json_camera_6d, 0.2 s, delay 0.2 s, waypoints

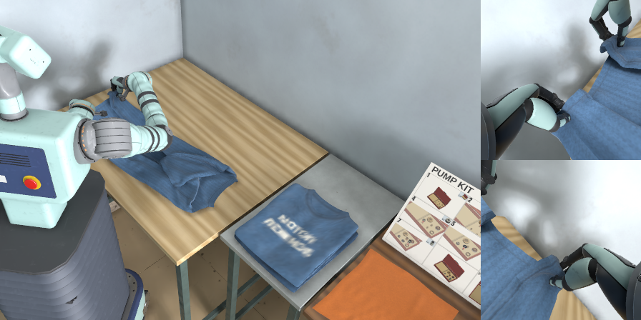R -510 -274 1783, -33 48 81, -68 -72 14, 1, tips 13 30 105, 19 44 106, 1 43 107. L -624 -172 1673, -26 43 87, 49 83 -26, 1, tips 15 -36 102, 19 -50 106, 3 -49 105. Base. Camera 1174, 5 -72 -69
{"right": {"position": [-0.510, -0.274, 1.783], "rotation": [-0.655, 0.504, -0.563, -0.679, -0.720, 0.145], "gripper": 0.001, "thumb": [0.013, 0.030, 0.105], "index": [0.019, 0.044, 0.106], "middle": [0.001, 0.043, 0.107]}, "left": {"position": [-0.624, -0.172, 1.673], "rotation": [0.832, -0.356, 0.426, 0.491, 0.830, -0.265], "gripper": 0.001, "thumb": [0.015, -0.036, 0.102], "index": [0.019, -0.050, 0.106], "middle": [0.003, -0.049, 0.105]}, "base": [0.000, 0.000, 0.000]}

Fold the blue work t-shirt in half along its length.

{"right": {"position": [-0.509, -0.276, 1.780], "rotation": [-0.655, 0.503, -0.563, -0.670, -0.732, 0.125], "gripper": 0.000, "thumb": [0.015, 0.055, 0.095], "index": [0.016, 0.027, 0.098], "middle": [0.004, 0.034, 0.102]}, "left": {"position": [-0.624, -0.175, 1.671], "rotation": [0.831, -0.353, 0.430, 0.485, 0.839, -0.248], "gripper": 0.000, "thumb": [0.015, -0.050, 0.096], "index": [0.017, -0.036, 0.100], "middle": [0.004, -0.043, 0.102]}, "base": [0.000, 0.000, 0.001]}
